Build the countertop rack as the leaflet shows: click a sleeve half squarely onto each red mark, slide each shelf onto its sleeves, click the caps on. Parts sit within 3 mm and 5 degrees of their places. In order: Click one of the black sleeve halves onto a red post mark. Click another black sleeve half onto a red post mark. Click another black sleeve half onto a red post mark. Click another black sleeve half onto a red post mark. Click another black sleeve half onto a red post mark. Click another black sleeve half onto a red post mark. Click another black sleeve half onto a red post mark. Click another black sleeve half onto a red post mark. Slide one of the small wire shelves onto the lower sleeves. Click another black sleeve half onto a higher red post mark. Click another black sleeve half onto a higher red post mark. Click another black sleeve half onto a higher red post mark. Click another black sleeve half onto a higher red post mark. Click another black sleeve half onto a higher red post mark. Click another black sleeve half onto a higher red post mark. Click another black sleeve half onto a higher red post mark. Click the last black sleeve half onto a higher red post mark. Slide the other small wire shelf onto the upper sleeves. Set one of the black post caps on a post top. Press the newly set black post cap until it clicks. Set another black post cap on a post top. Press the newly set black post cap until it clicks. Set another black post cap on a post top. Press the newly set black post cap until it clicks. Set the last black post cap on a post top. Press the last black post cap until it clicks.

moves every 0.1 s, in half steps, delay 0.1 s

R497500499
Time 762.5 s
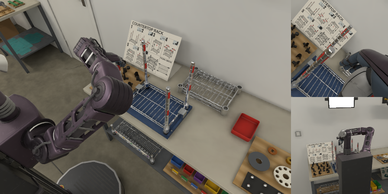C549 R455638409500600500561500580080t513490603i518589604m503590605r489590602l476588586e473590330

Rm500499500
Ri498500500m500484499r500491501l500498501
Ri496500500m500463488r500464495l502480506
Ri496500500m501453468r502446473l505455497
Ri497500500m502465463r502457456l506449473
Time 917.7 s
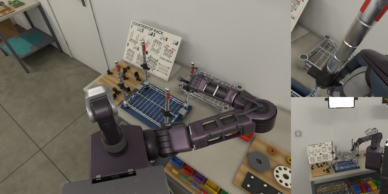C549 R551684417483597517561497579004t515526605i513548606m506537556r492535550l482534545e584629336

Rt496508498l500500501
R509498492t497504499i500497499
R521496481t500501500i499500500l500500499
R530490476t500498500i499502500l500500499
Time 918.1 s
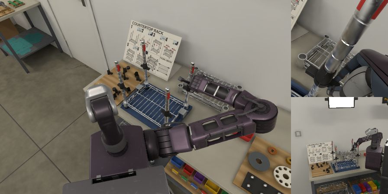C549 R552684416483597517561497579005t515525605i513548606m506537557r492534550l482534546e584628335

R530482473t500496500i500504500
R521482481t499493499i499509500m500500501r500500501l500500501
R508488490t498496499m500499503r500500502
hold
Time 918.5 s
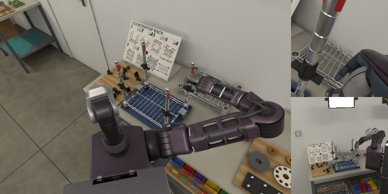C549 R558681411483597517561497579014t515520605i513556606m506537558r492534551l482534546e581620327

Rt498501500m500499503r500500502l500500501
Rt499501500l500500501
Rt499492500i503504500m499499496r500498501l501498499
Rt499483500i502508501r499500505l501498499
Rt500484500i503509501m499499496
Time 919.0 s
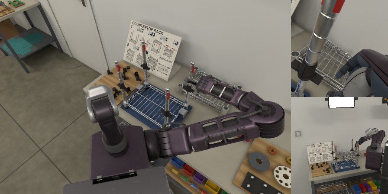C549 R558681411483597517561497579018t513517605i514560606m505536558r492533553l482532546e581620327

R498500501i503509501m500498497r499500505
Ri502507500r499501505
Ri502506499m500499498r499501505
Ri501505499r499501505
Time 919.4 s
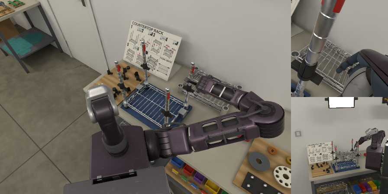C549 R558681411483597517561497579036t513504605i517571607m505534554r491534560l482532546e581620328

Ri501506499r500502505
Rr500502505
Rr500502505
Rr500503505
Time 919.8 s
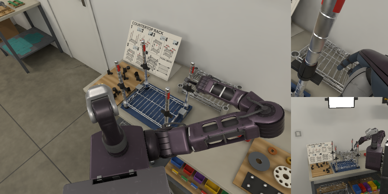C549 R558681411483597517561497579039t513503605i518577606m505534554r490536567l483531546e581620328

Rr500503505
Rr500503505
Rr500504505
R500498500501496497500r500504505
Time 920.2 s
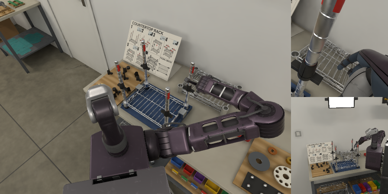C549 R558681411483597517561497579040t513503605i518577605m505534554r490539573l483532546e581620328

R506498501498486494500r500504505
R511498502499476491500r500505505
R516498502499468487500r500505504
R515496505499464487500r500505504
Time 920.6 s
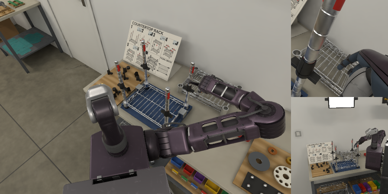C549 R560681411486598514552495585040t513503605i518577605m505534554r490545580l483532546e581619326

R513498506499462487500r500505504
R510498508497462488500r500506504
R508500509496462486500r500506504e488476508
R507500510497462485500r500506503
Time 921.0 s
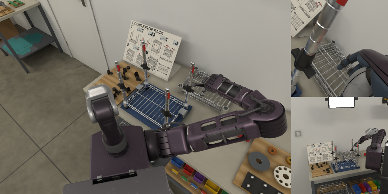C549 R563681412492599510527493596040t513503605i518577605m505534554r490552585l483532546e579615325

R507502510497462485500r500505503
R507504510497462485500r500503503
R509508511497462485500r500502502
R513512516499462487500r500502502
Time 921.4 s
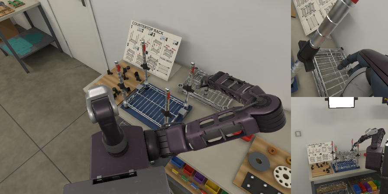C549 R565682414500600507501493600040t513503605i518577605m505534554r490558589l483532546e577612328

R517516520500460488500r500502502
R523522528501460487500r500502502
R528528536503460486500r500502502
R530532547504460488500r500502502
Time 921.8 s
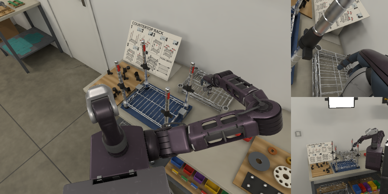C549 R571686420507599508470494595040t513503605i518577605m505534554r490560591l483532546e583625332

R531534556502460489500r500502502
R531534563502460489500r500502502
R532534568502460489500r500502502
R531534570502462489500
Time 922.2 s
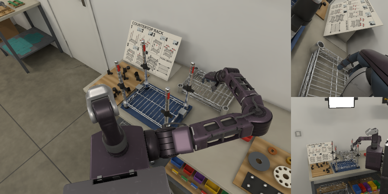C549 R577692431510599512448495585040t513503605i518577605m505534554r490562594l483532546e585640339

R530534571502462489500r500502502
R526532566502464492500
R520526556502470492500r500502502
R512516537500480493500r499502502
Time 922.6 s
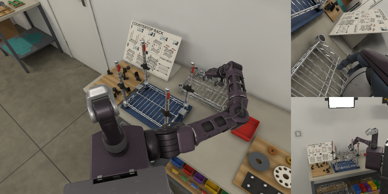C549 R582699445511598516428497569040t513503605i518577605m505534554r490565596l483532546e580662358

R505506516r499502502
Rr500503502
hold
Rr500503501
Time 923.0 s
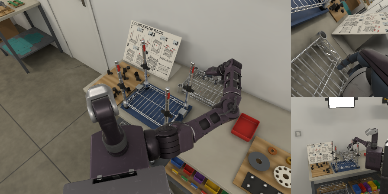C549 R584701448513598516423499564040t513503605i518577605m505534554r490568599l483532546e574665367

Rr500503501
Rr500503501
Rr500502501
R498498497r500502501
Rr500502501
Rr500502501
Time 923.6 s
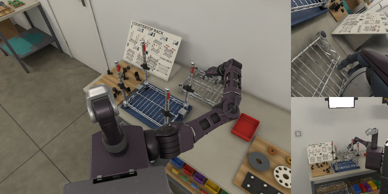C549 R584701448513598516424499565040t513503605i518577605m505534554r490572600l483532546e574665366

Rr500502501
Rr500503501
R500498500
R507504510
R513514520
